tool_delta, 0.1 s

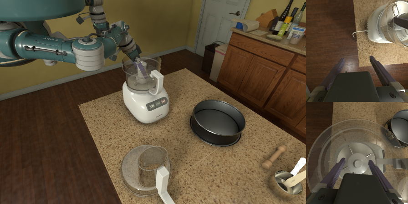R -50 415 703, 34 92 19, 48 0 -88, 75. L -246 351 803, 0 100 0, 55 0 -84, 80. Camera 629, 1 66 75, 100 -1 0

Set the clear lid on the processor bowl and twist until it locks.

R521501451500500500500 L500500500
